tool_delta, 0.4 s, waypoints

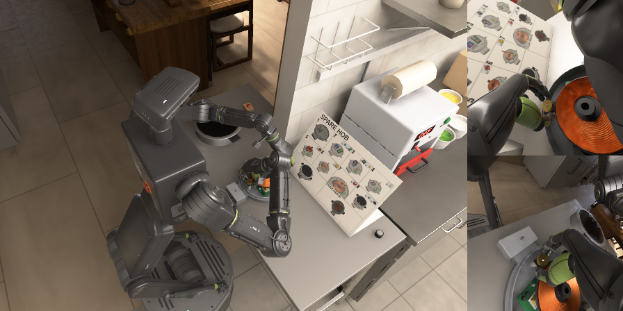R 93 1150 836, 0 100 1, -82 0 57, 29, tips 15 25 124, 23 69 125, 6 69 125, -10 40 65, -22 39 59. L 226 1147 920, 0 100 0, -88 0 48, 33, tips 15 -23 124, 24 -71 125, 6 -71 125, -10 -41 66, -21 -39 59. Base. Camera 1205, 2 76 65, 100 -2 0

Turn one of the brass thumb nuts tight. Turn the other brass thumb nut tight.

R499500500501500499494t500504500i500498500m500496500r500500501l500500500 L500499500500501501491t500496500i500506500m500505500r500500500l500500500 B500500500
